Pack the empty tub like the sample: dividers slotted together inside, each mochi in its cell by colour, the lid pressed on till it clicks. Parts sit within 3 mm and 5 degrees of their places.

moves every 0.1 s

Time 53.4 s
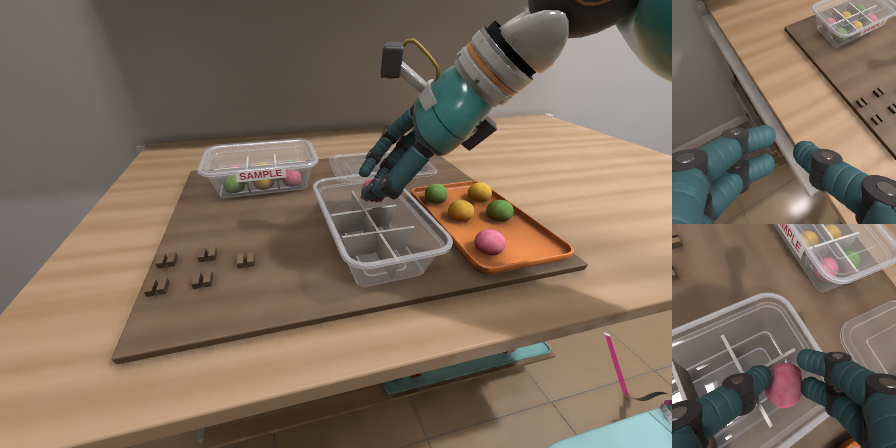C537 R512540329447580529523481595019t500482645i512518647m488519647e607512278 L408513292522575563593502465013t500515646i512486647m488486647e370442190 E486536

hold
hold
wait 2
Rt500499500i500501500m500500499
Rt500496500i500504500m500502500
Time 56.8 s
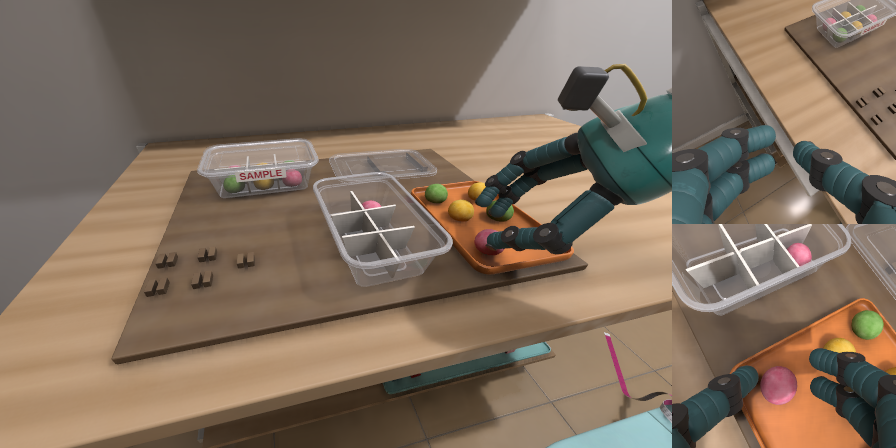C537 R545543313449580531527481594037t500472646i512526647m488527647e633503249 L408513292522575563593502465013t500515646i512486647m488486647e370442190 E486536

R499512500500500500500
R500511500
R501507500
R501504500
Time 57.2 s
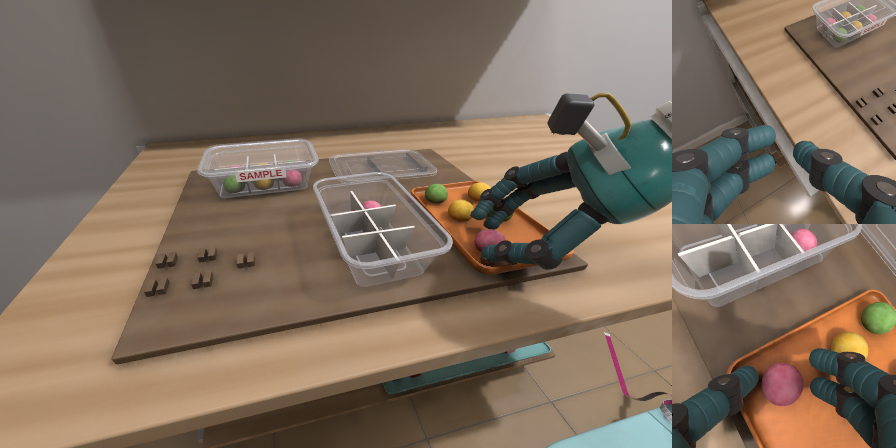C537 R545547313449580531527481594037t500472646i512526647m488527647e633505247 L408513292522575563593502465013t500515646i512486647m488486647e370442190 E486536

R500502500
hold
hold
Rt500505500i500495500m500495500
Ri500494500m500494500
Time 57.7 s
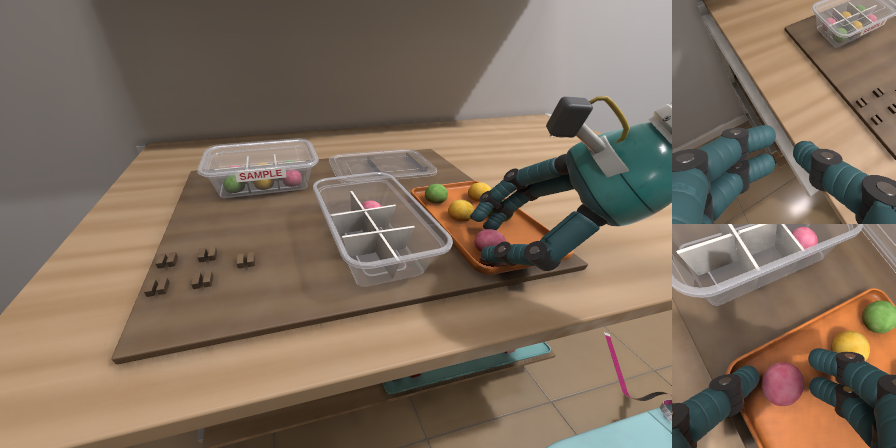C537 R545547313449580531527481594033t500475646i512525647m488525647e633505247 L408513292522575563593502465013t500515646i512486647m488486647e370442190 E486536

Rt500505500m500494500
Rt500501500i500499500m500498500
Rt500505499i500497499m500496499
Rt500505499i500496499m500496499
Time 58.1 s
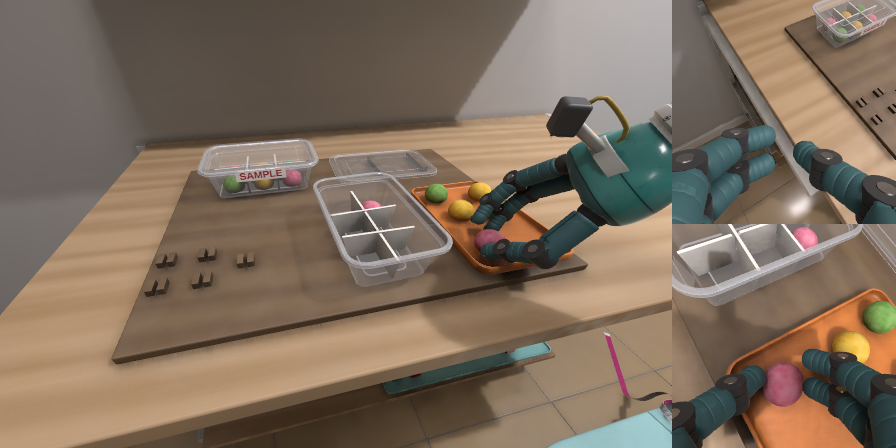C537 R545547313449580531527481594025t500479645i512520646m488521647e633505247 L408513292522575563593502465013t500515646i512486647m488486647e370442190 E486536

hold
Rt500504499i500497499m500496499
Ri500497500
Rt500503499
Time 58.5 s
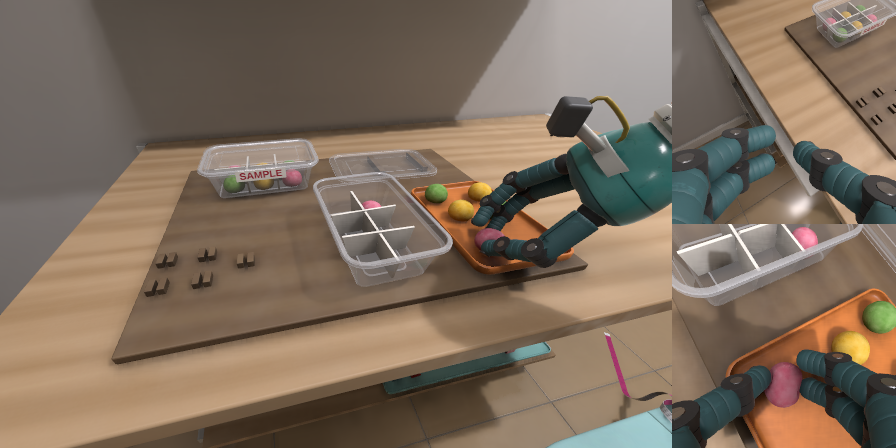C537 R545547313449580531527481594018t500482645i512517646m488518646e633505247 L408513292522575563593502465013t500515646i512486647m488486647e370442190 E486536

Rm500497499
R500499500t500501500
R500496500i500501500m500498500
R500491500m500499500
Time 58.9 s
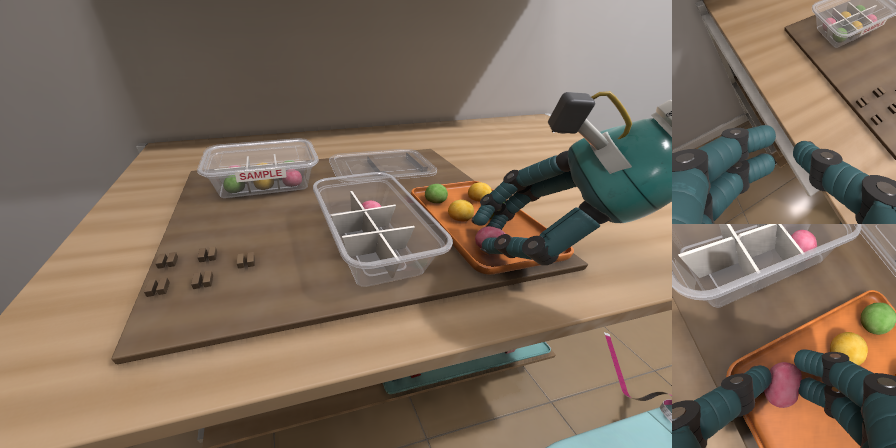C537 R545546313449580531527481594018t500482645i512516646m488518646e633505248 L408513292522575563593502465013t500515646i512486647m488486647e370442190 E486536

R500483500
R499476500t500501500
R493473498t500500501
R485475497
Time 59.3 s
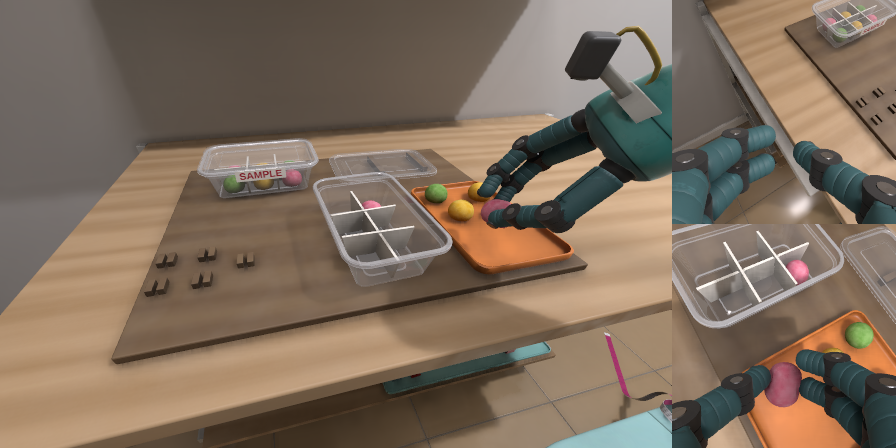C537 R543536312449580531527480594019t500481646i512517646m488518646e634501251 L408513292522575563593502465013t500515646i512486647m488486647e370442190 E486536

R474483494500499500500
R464493492t500501499
R457498491500499500500
R455500490499498501500
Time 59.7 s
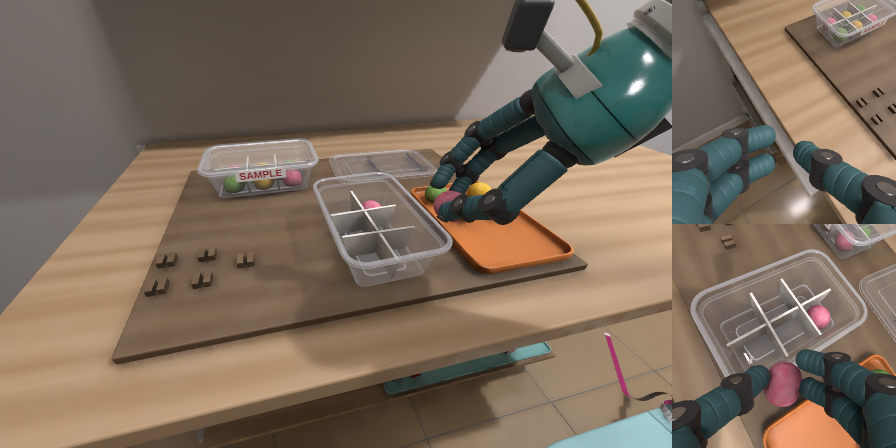C537 R526533308448580530525481595019t500481645i512517646m488518646e625506262 L408513292522575563594502465013t500515646i512486647m488486647e370442190 E486536

R454501489
R456502489500498500500
R467505492
R480508495
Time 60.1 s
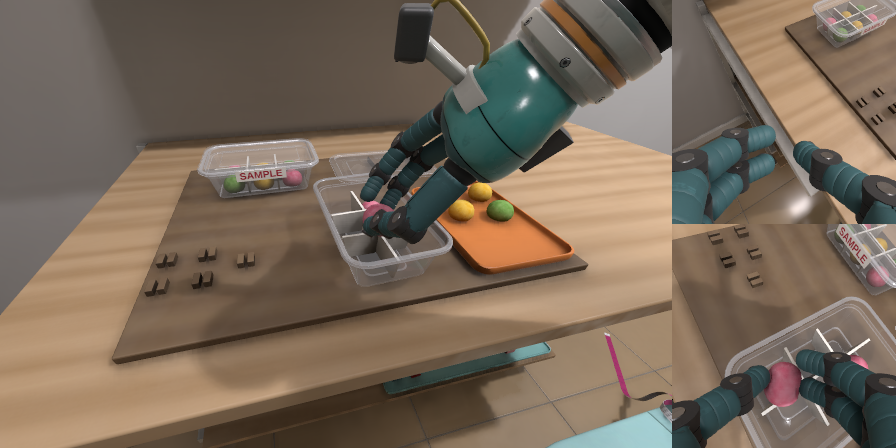C537 R510534304447580529523481595019t500481645i512517646m488518646e609515273 L408513292522575563593502465013t500515646i512486647m488486647e370442190 E486536

R492509498
R498506500
R500503500
hold
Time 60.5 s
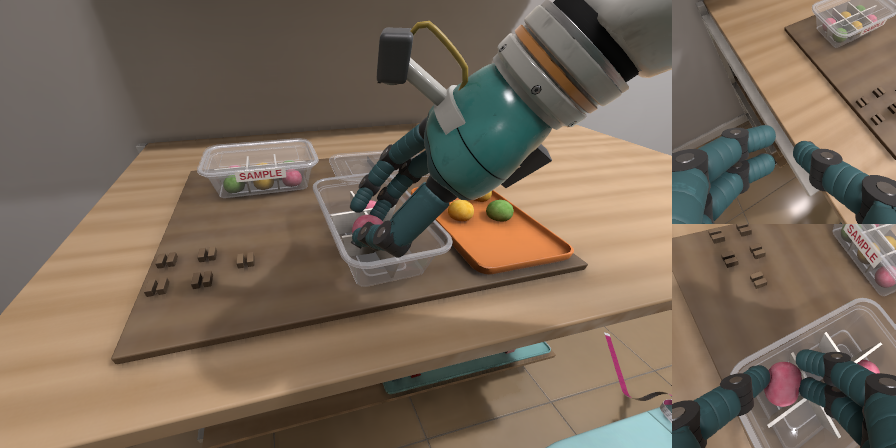C537 R508536304447580529523481595019t500481645i512517646m488518646e607517272 L408513292522575563593502465013t500515646i512486647m488486647e370442190 E486536

hold
R501502501
R502504501
R502504501
R501504501
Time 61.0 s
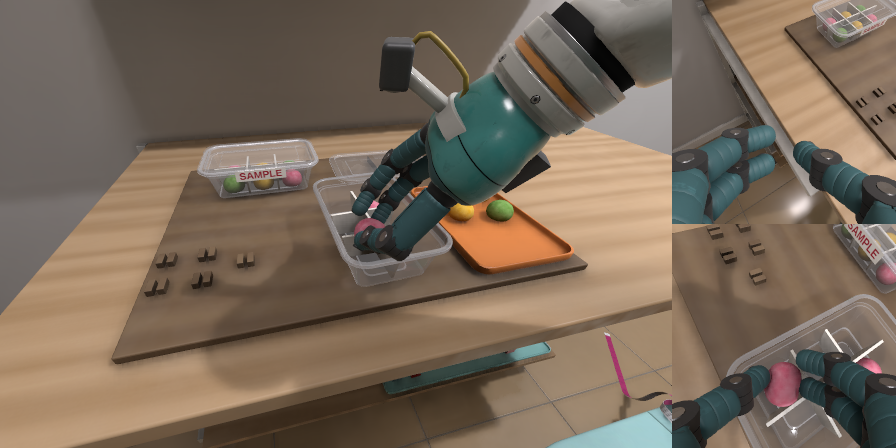C537 R509538304447580529523481595019t500481645i512517646m488518646e608517271 L408513292522575563593502465013t500515646i512486647m488486647e370442190 E486536

R501503501
R500502500
R500501500
hold
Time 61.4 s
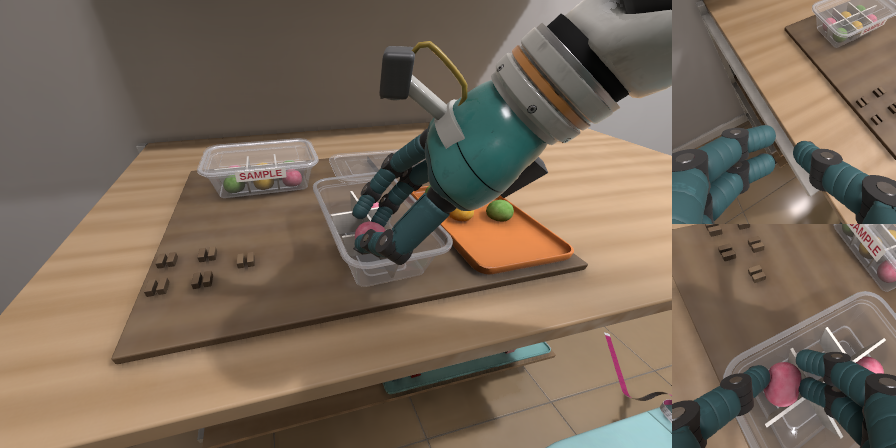C537 R509539305447580529523481595019t500481645i512517646m488518646e608518271 L408513292522575563593502465013t500515646i512486647m488486647e370442190 E486536

hold
Rt500501500
Rt500499500i500502500m500501500
Rt500496500i500505500m500503500
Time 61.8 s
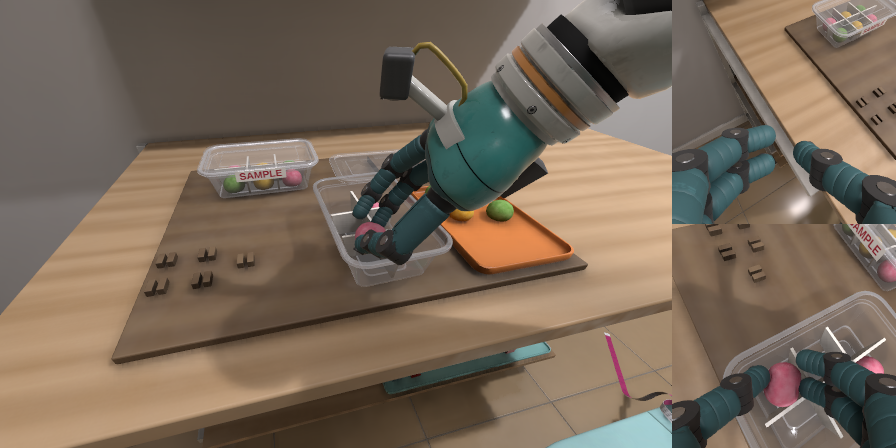C537 R509539305447580529523481595020t500481645i512517646m488518646e608518271 L408513292522575563593502465013t500515646i512486647m488486647e370442190 E486536

Rt500495500i500506500m500505500
Rt500495500m500505500
hold
Rt500499500m500501500
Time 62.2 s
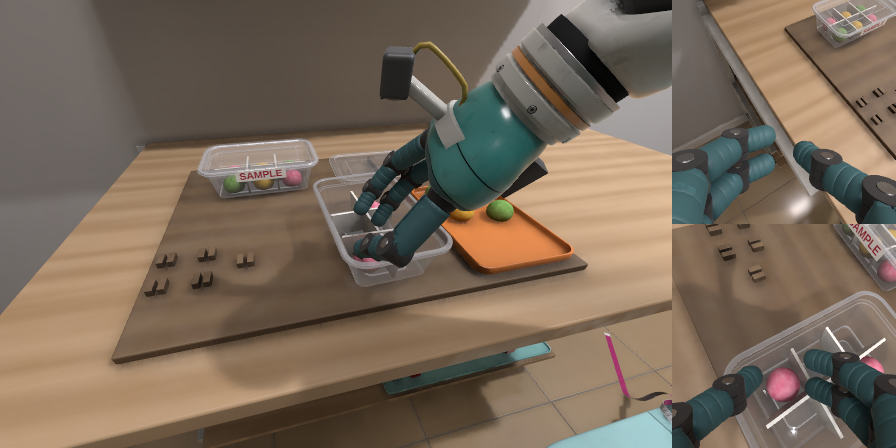C537 R509539305447580529523481595030t500475645i512522646m488523647e608518271 L408513292522575563593502465013t500515646i512486647m488486647e370442190 E486536

hold
hold
hold
R502491501
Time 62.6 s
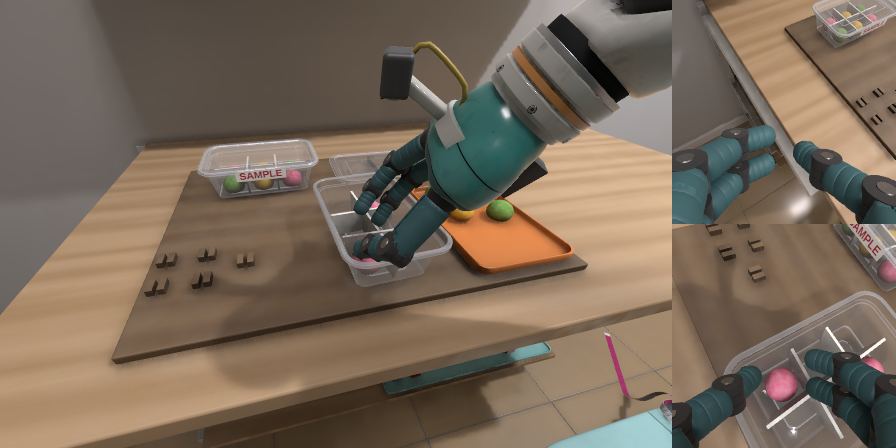C537 R509539305447580529523481595031t500475646i512523646m488524647e608518271 L408513292522575563593502465013t500515646i512486647m488486647e370442190 E486536

R505483504500501500500t500497500i500504501m500503500
R513483510501503500500
R522487516500504500500i500503500
R532492523500506500500
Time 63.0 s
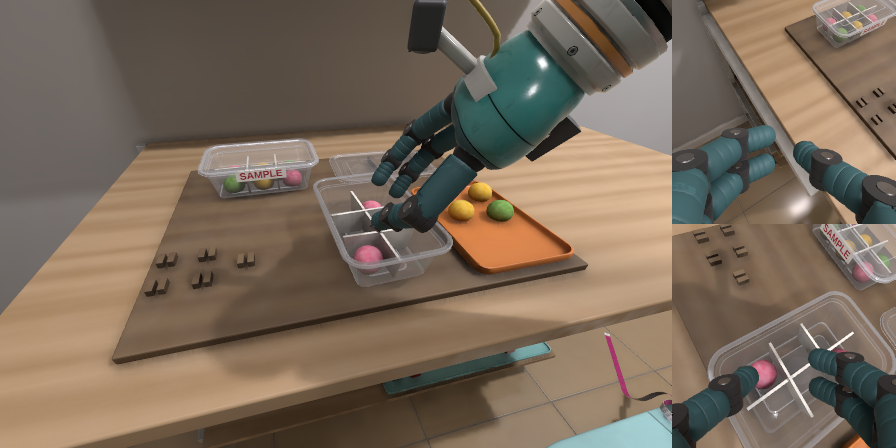C537 R515532309448580531527481594036t500473646i512526647m488526647e612513272 L408513292522575563593502465013t500515646i512486647m488486647e370442190 E486536

R539497529500507500500
R540500530500507500500
R538500528500507500500
R536502526501507500500
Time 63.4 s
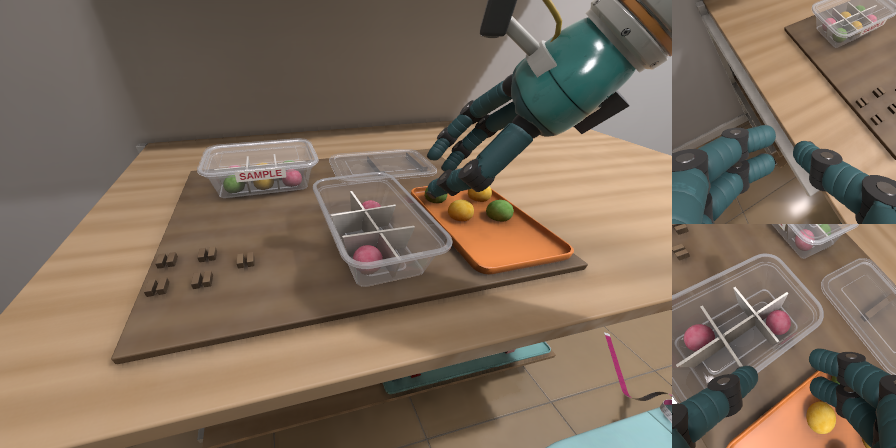C537 R532532322452580536537481591037t500472646i512526646m488526647e623506266 L408513292522575563593502465013t500515646i512486647m488486647e370442190 E486536

R533506524501506500500
R523512517500504500500
R512517509500502500500
R504516504
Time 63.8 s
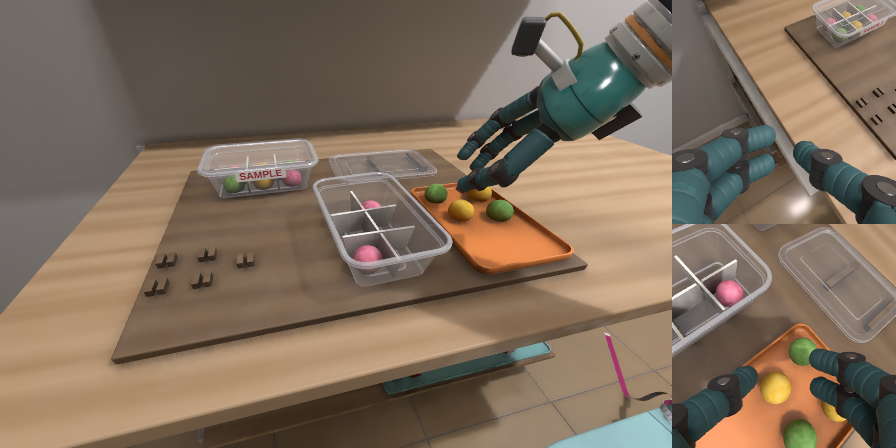C537 R542537329454580539543481588037t500472646i512526646m488526647e626505261 L408513292522575563593502465013t500515646i512486647m488486647e370442190 E486536

R501511501
R500506499
hold
hold
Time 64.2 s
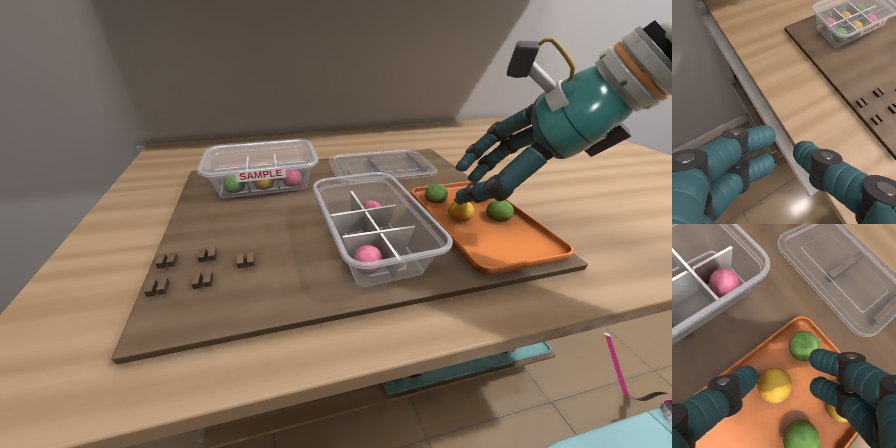C537 R543540330454580540543481588037t500472646i512526646m488526647e626506260 L408513292522575563593502465013t500515646i512486647m488486647e370442190 E486536

hold
R499504500
R498508500
R499511499
R499512499
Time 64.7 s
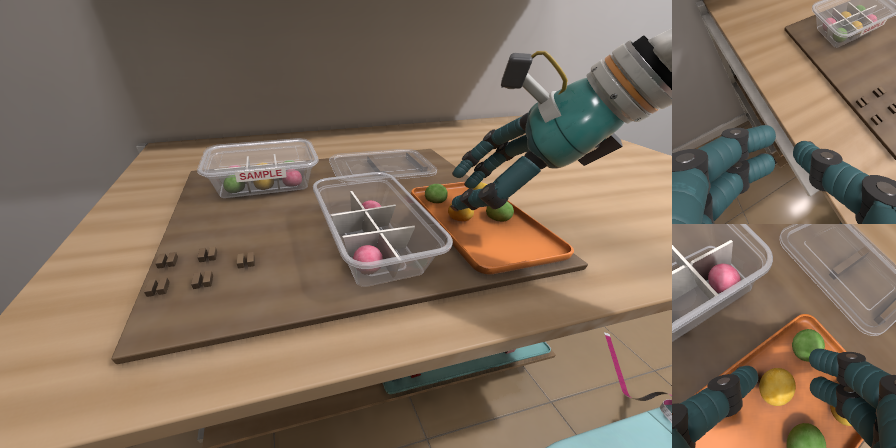C537 R542543329454580540543481588037t500472646i512526646m488526647e626508259 L408513292522575563593502465013t500515646i512486647m488486647e370442190 E486536

R499512500
R500510500
R500507500
R500504500
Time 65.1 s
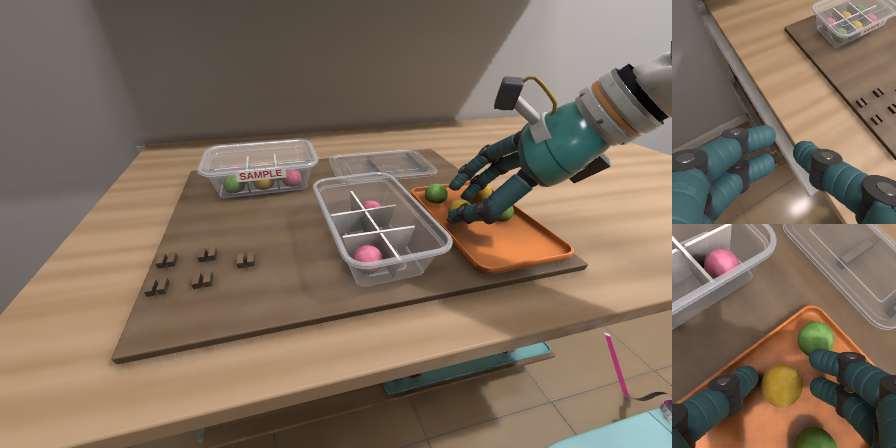C537 R542547329454580540543481588037t500472646i512526646m488526647e625510258 L408513292522575563593502465013t500515646i512486647m488486647e370442190 E486536

R500502500
hold
hold
Rt500505500i500496500m500495500
hold
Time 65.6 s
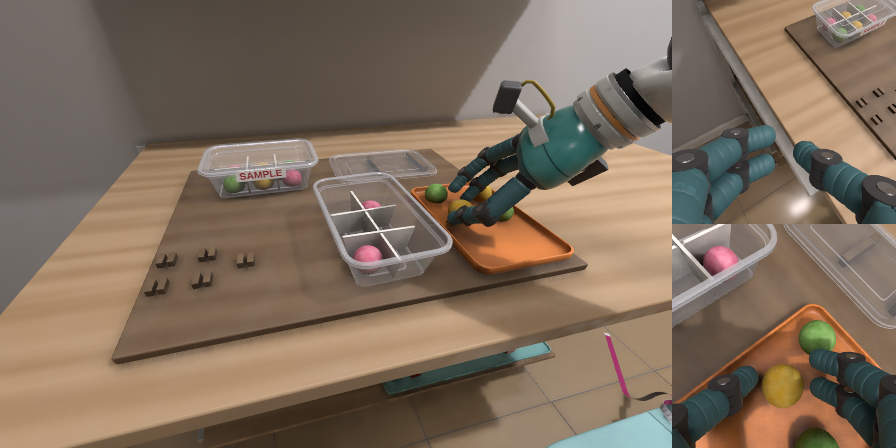C537 R542547329454580540543481588036t500473646i512526646m488526647e625510258 L408513292522575563593502465013t500515646i512486647m488486647e370442190 E486536

Rt500505500i500496500m500495500
Rt500505500i500496500m500495500
Ri500496500
Rt500503499i500498500m500497499
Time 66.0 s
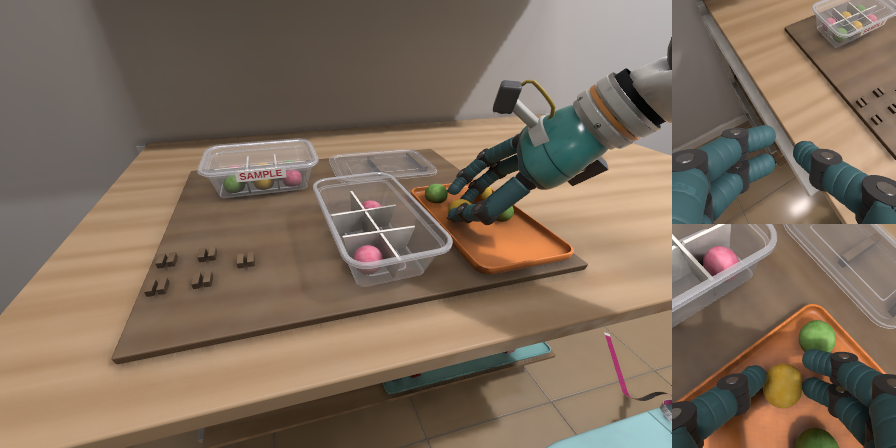C537 R542547329454580540543481588024t500479646i512521646m488520647e625510258 L408513292522575563593502465013t500515646i512486647m488486647e370442190 E486536

Rt500505499i500497500m500496499
Rm500496499
Rt500504499
Rt500503499i500498499m500496499
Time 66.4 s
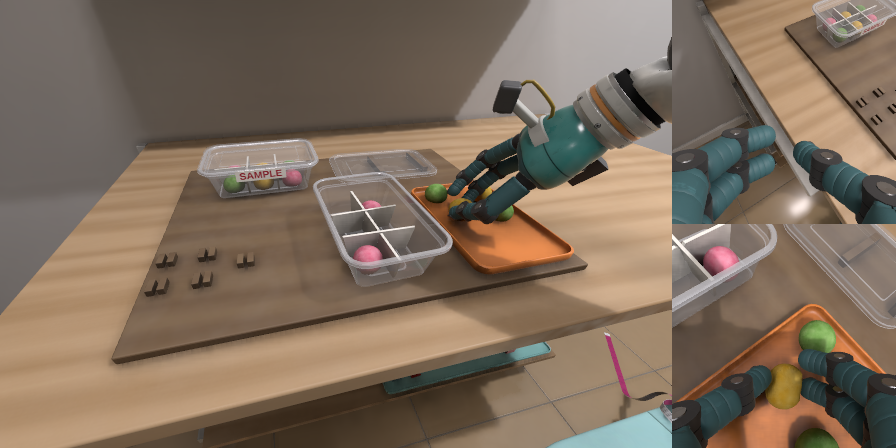C537 R542547329454580540543481588019t500482645i512518646m488518646e625510258 L408513292522575563593502465013t500515646i512486647m488486647e370442190 E486536

hold
Rt500501500m500498500
Ri500501501
R500497500t500499500m500499500
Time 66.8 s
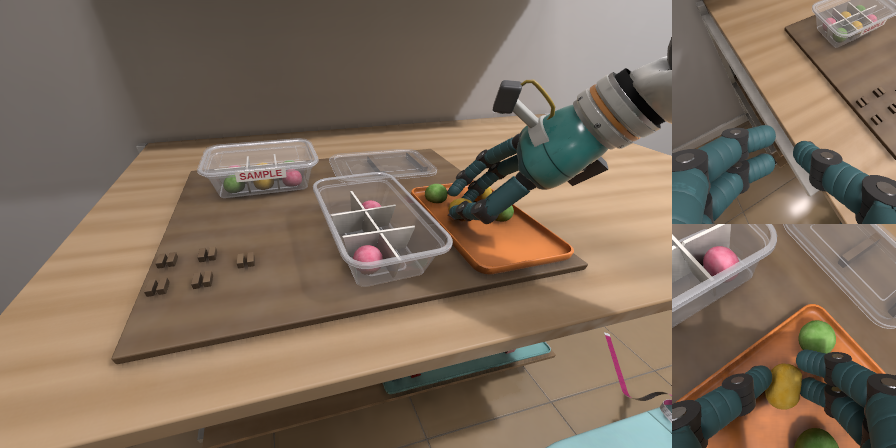C537 R542547329454580540543481588018t500482645i512517646m488518647e625510258 L408513292522575563593502465013t500515646i512486647m488486647e370442190 E486536

R500493500
R500485500
R500475500t500501500
R496471498500498499500
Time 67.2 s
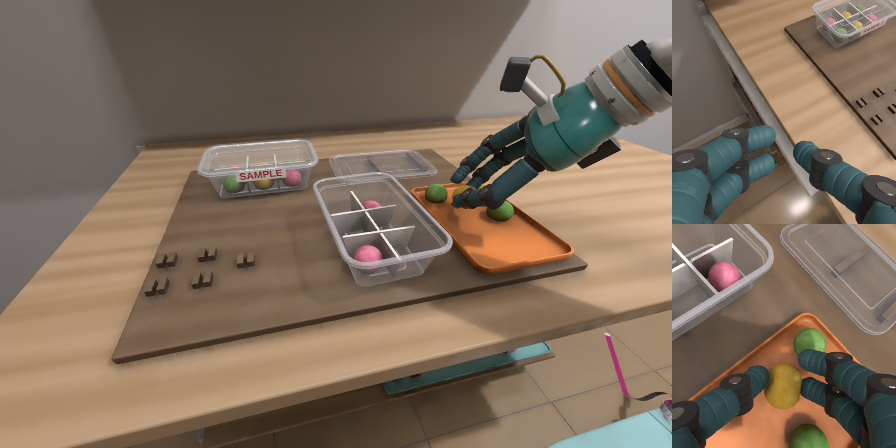C537 R542541329454580540543481588020t500481645i512518647m488518647e626507260 L408513292522575563593502465013t500515646i512486647m488486647e370442190 E486536

R490474496500495499500
R481482493500491500500
R472492489499486500500
R468498487499484500500
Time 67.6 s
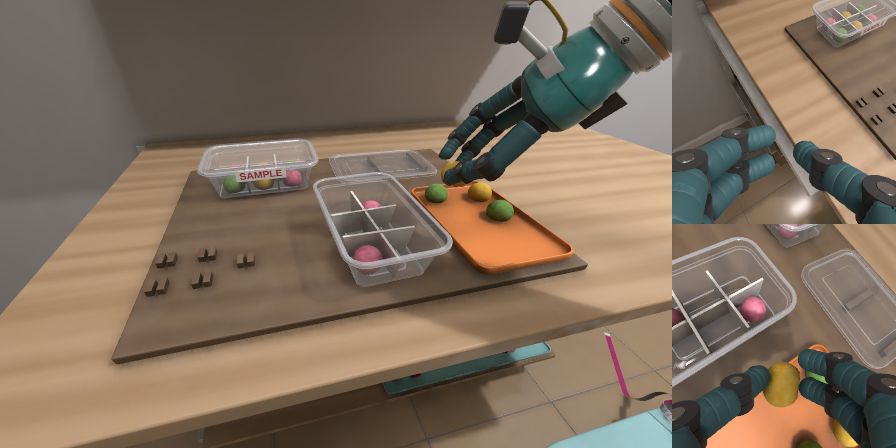C537 R534533326450580533530480593020t500481645i512518647m488518647e623505266 L408513292522575563593502465013t500515646i512486647m488486647e370442190 E486536

R468500487500484500500
R468501487500484500500
R469502487499484500500
R474506490499487500500
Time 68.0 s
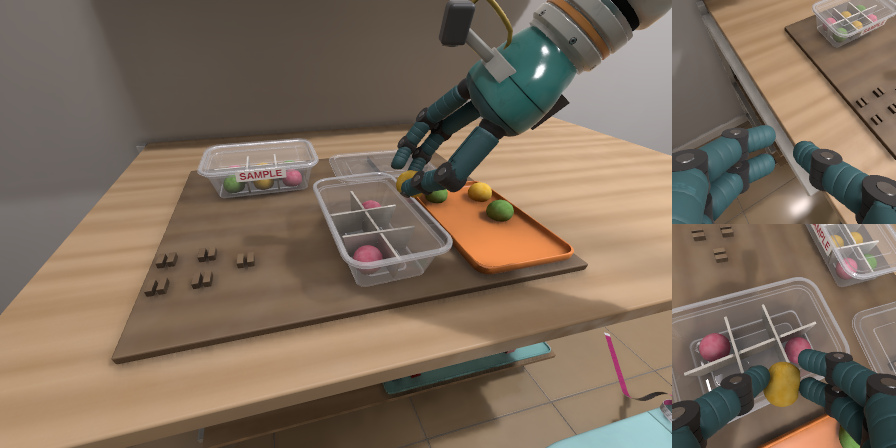C537 R520533320444580520507481598020t500481645i512518647m488518647e616507274 L408513292522575563593502465013t500515646i512486647m488486647e370442190 E486536

R484511494500491500500
R492512497
R497509499500499501500
R500506499
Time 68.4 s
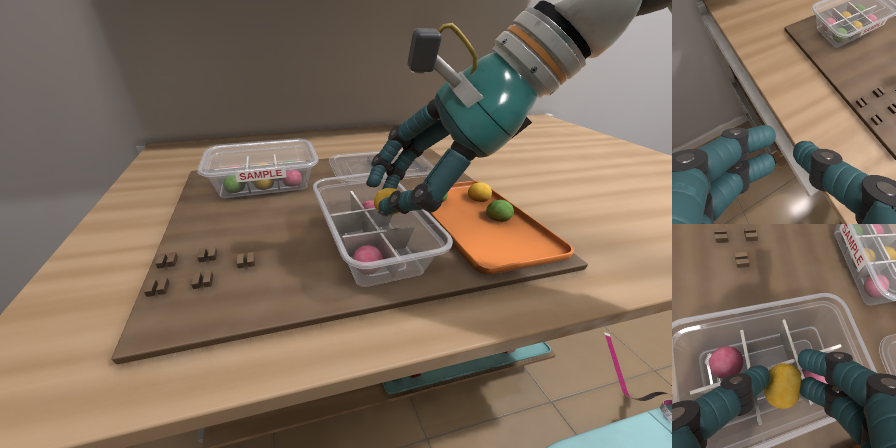C537 R515537318442580515498481598020t500481645i512518647m488518647e613509275 L408513292522575563593502465013t500515646i512486647m488486647e370442190 E486536

R501503500500500500500
hold
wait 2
R501501500
R501503501500499500500
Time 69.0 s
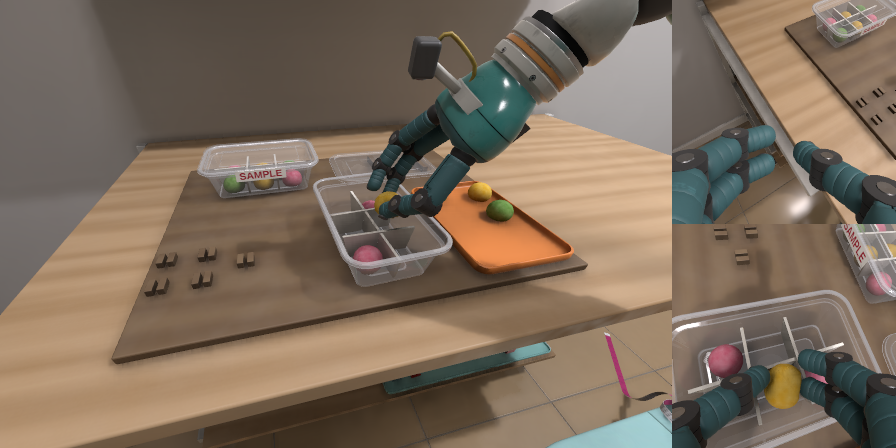C537 R515538318442580515498481598020t500481645i512518647m488518647e613510274 L408513292522575563593502465013t500515646i512486647m488486647e370442190 E486536

R501505501
R500505500500500501500
R500503500
R500501500
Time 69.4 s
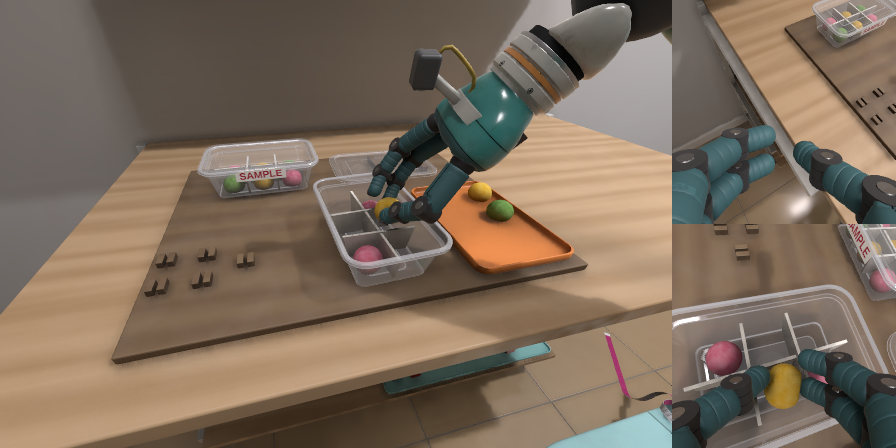C537 R515540318441580514498481598020t500481645i512518647m488518647e613511273 L408513292522575563593502465013t500515646i512486647m488486647e370442190 E486536

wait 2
R500500500
Rm500499500
Rt500499500i500502500m500501500
Rt500496500i500504500m500503500
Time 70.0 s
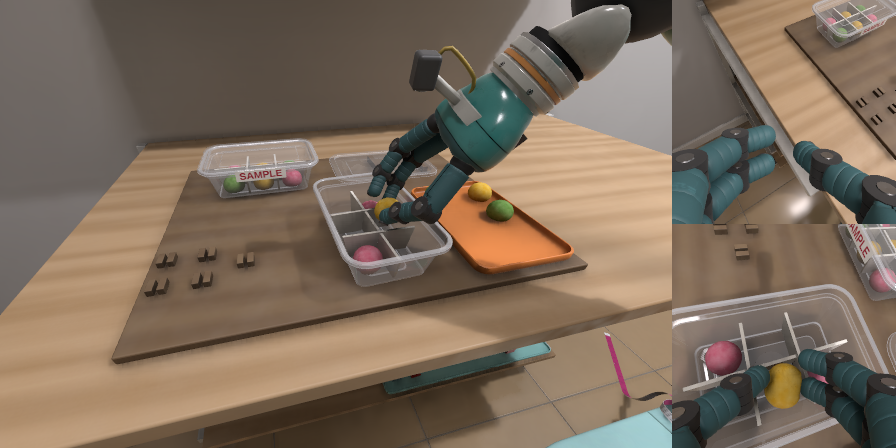C537 R515540318441580515498481598021t500481645i512519647m488519647e613511273 L408513292522575563593502465013t500515646i512486647m488486647e370442190 E486536

Rt500495500i500505500m500505500
Rt500495500
hold
Rt500499500
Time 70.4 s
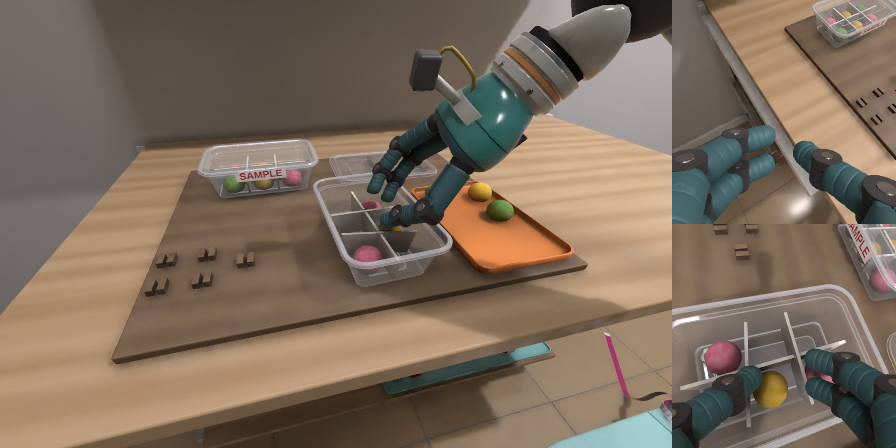C537 R515540318441580515498481598031t500475645i512523647m488523647e613511273 L408513292522575563593502465013t500515646i512486647m488486647e370442190 E486536

hold
hold
hold
R500490500
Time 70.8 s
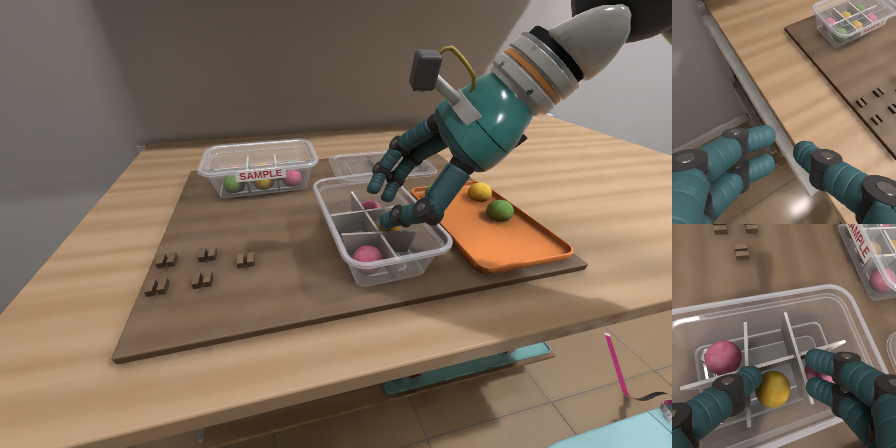C537 R515540318441580514498481598031t500475645i512523647m488524647e613511273 L408513292522575563593502465013t500515646i512486647m488486647e370442190 E486536

R499481499500501500500t500496500i500504500m500504500
R497481498499506501500t500488500i500513500m500512500
R496486497498510501500t500480500i500520500m500520500
R495491496498513501500t500475500i500526500m500525500
